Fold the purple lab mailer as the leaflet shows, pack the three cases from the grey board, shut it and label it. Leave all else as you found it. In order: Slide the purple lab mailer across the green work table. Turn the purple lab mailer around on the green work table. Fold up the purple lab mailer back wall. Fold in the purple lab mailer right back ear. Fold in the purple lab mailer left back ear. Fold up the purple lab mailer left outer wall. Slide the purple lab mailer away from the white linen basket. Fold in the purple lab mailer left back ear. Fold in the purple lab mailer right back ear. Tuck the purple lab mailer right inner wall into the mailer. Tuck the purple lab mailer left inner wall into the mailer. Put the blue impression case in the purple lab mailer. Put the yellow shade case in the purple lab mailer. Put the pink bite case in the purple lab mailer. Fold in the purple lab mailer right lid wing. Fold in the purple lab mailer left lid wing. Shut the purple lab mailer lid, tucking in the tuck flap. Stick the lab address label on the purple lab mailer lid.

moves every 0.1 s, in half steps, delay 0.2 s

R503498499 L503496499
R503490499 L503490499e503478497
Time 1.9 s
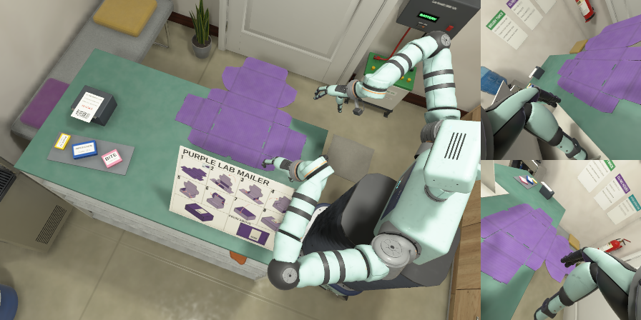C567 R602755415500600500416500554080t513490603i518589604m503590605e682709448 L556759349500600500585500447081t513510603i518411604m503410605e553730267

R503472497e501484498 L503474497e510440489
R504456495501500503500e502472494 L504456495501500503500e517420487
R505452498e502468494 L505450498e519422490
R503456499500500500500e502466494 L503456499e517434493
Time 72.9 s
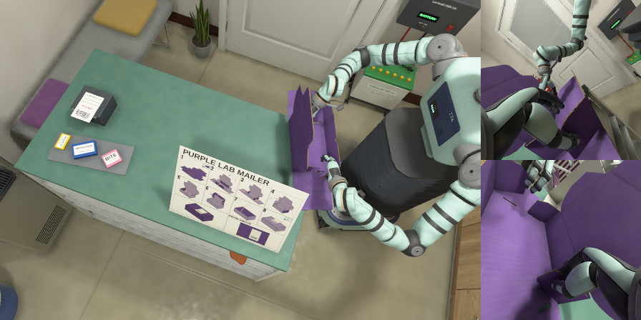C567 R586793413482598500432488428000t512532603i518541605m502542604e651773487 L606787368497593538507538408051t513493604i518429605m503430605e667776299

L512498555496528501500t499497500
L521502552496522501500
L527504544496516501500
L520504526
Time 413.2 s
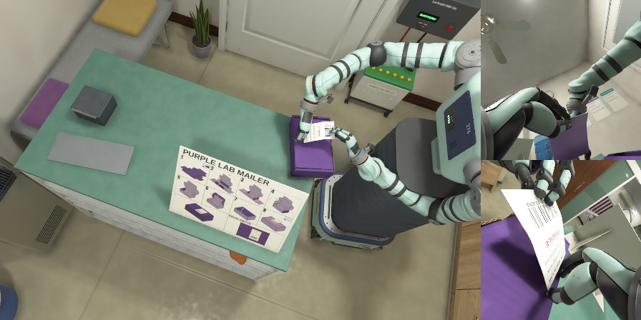C567 R581781397485599499486497401030t513518604i518560606m504561605e647740463 L609765394428524565531595500000t513467603i518459604m504457604e707785326

hold
R501488504
R498468506
R499470502t499500500 Le493500489
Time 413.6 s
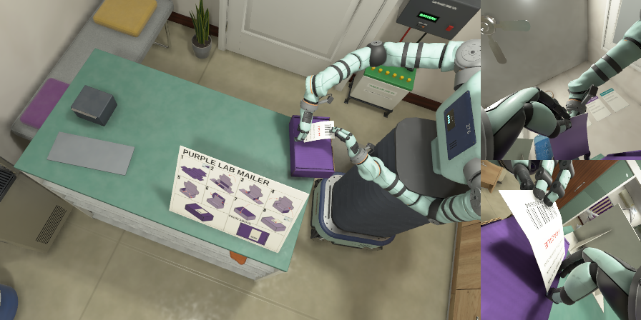C567 R581781397485599499486497401031t514516605i518560606m504561605e647740463 L609765394428524565531595500000t513467603i518459604m504457604e707785326

Rt496506500 L504496499e487502478
Rt495507499 Le483504477
R503496499t497506499 Le481504476
Le481502476
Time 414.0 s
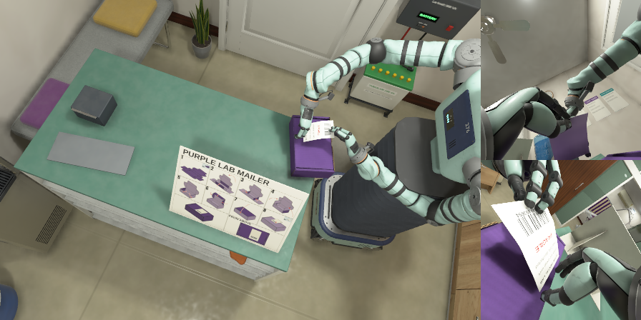C567 R580777398485599498486496401034t515513605i518560606m504561605e646738464 L609765394428524565531595500000t513467603i518459604m504457604e705785322

Lt502493498m500502499e480502478
Le477502475
Le473500473
Le472500471
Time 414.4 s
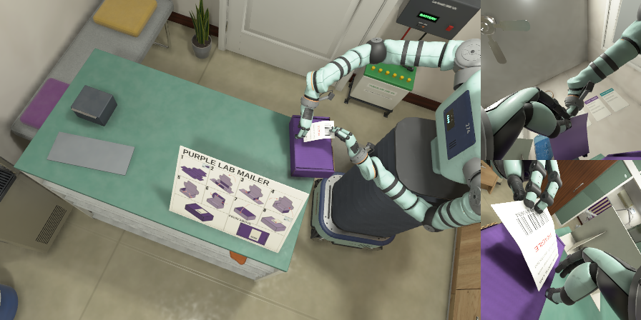C567 R580777398486599498486496401030t513518604i518560606m504561605e646738464 L609765394428524565531595500000t513467603i518459604m504457604e701786317

Le465498466
R503492499 Le461496467
R502474501500498500500 L496502499500498500500
R503458503500494500500 L489508500
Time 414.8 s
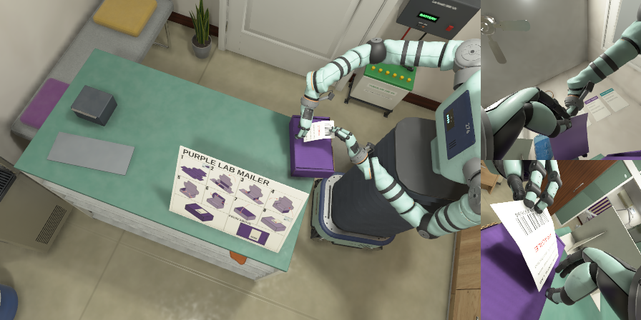C567 R580777398485599498486496401030t513518604i518560606m504561605e646738464 L609765394428524565531595500000t513467604i518459604m504457604e694785310

R514460509500488500500 L485512501500496500500
R521472514500482500500 L483516500500494500500
R514486509 L489518500
R506496502 L497518501
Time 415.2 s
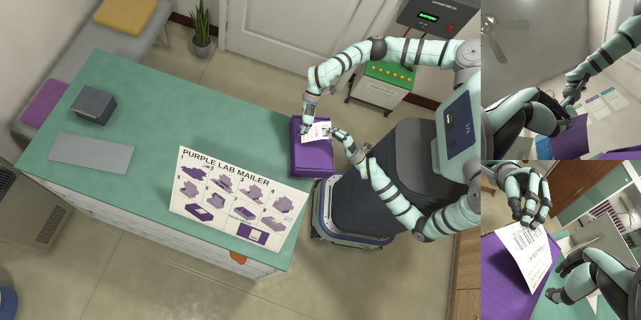C567 R582770399485599497493496400030t513518604i518560606m504561605e646734467 L606768394426524563531595501000t513467604i518459604m504457604e691785310

R505500498 L501518498
R508504495 L505518498501500498500
R512508491 L509518499e493498491
R513510492 L511516500499500497500e491498488
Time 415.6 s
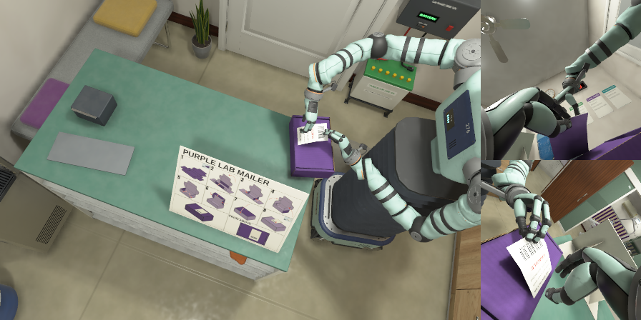C567 R584770400486599497496496400030t513518604i518560606m504561605e646734467 L605773394425524562531595501000t513467604i518459604m504457604e689785309

L511516500499500496500
L511514500499500496500
L506508500
R503498499
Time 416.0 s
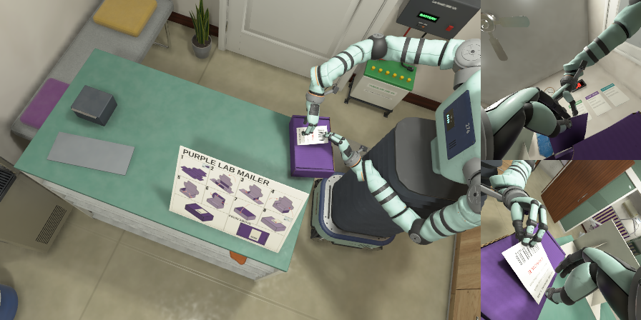C567 R585771399486599497496496400030t513518604i518560606m504561605e647736467 L606777394426526562534594501000t513467604i518459604m504457604e689784307

L503496499
hold
hold
hold
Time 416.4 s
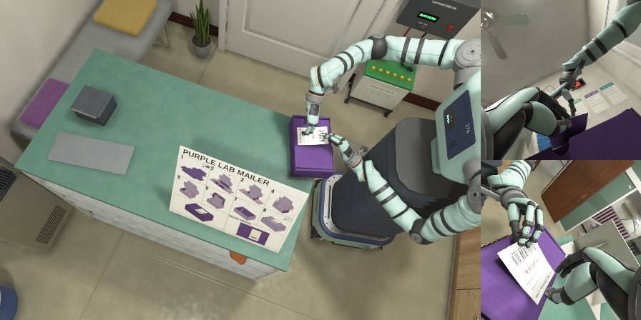C567 R585772399486599497496496400030t513518604i518560606m504561605e647736467 L607778394426526562534594501000t513467604i518459604m504457604e689784307

hold
R500498500 L503498497
hold
hold
R503500499 L500496500
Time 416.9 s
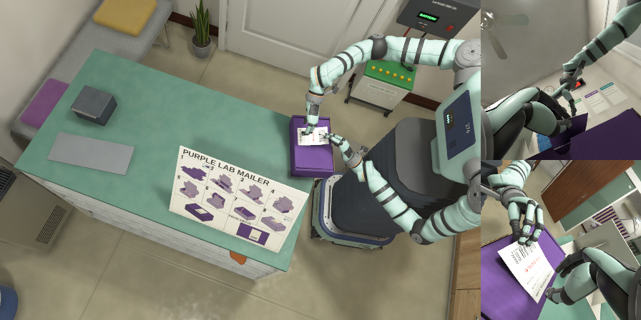C567 R585772399486599496496496400030t513518604i518560606m504561605e647736467 L607778394426526562534594501000t513467604i518459604m504457604e689784307

R507512492
R512524483
R513528481
R510526484
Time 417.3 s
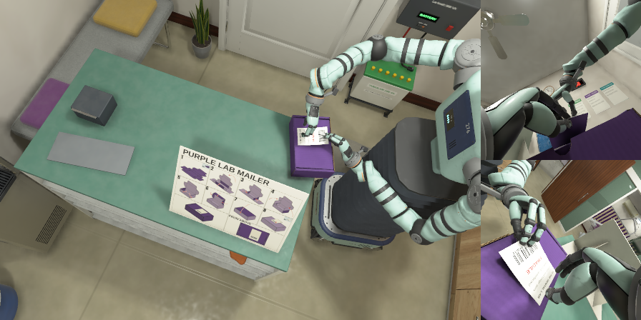C567 R586775397486599497496496400030t513518604i518560606m504561605e647738466 L607778394426526562534594501000t513467604i518459604m504457604e689784307

R507522492
R505520498
R504518499
R504514499
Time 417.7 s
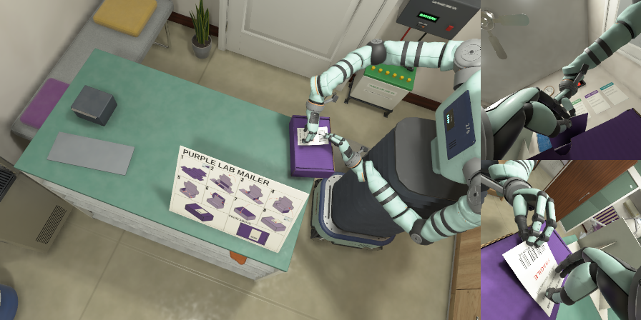C567 R587781395486599497496496400030t513518604i518560606m504561605e649741465 L607778394426526562534594501000t513467604i518459604m504457604e689784307

R504512501
hold
hold
Ri501501500 Lt500496499i499503499m500501500
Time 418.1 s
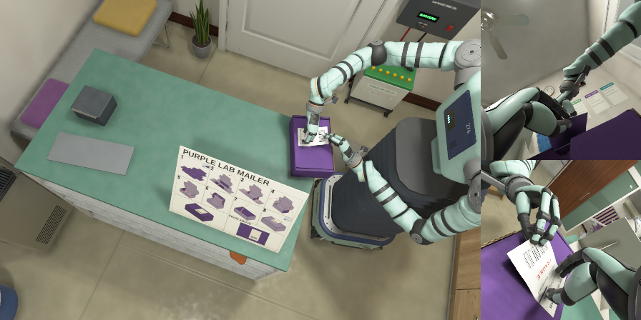C567 R588782395485599496496496400030t512518604i517560606m504561605e649742465 L607778394426526562534594501000t513468604i518459604m504457604e689784307

Lt500501500i500501500m500501500
Rt502500501 Li500499500m500499500
Ri501500500 Lt500502500i500498500m500498500
Lt500502500i500497500m500497500
